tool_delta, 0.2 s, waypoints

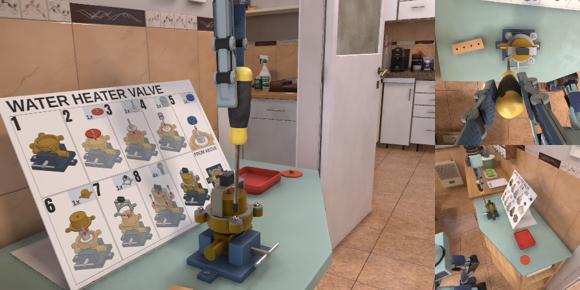R 17 43 497, 0 100 1, 31 -1 95, 33. Base. Camera 1157, -1 23 97, 100 3 0

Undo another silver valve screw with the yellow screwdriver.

R501501500500500559491 B500500500
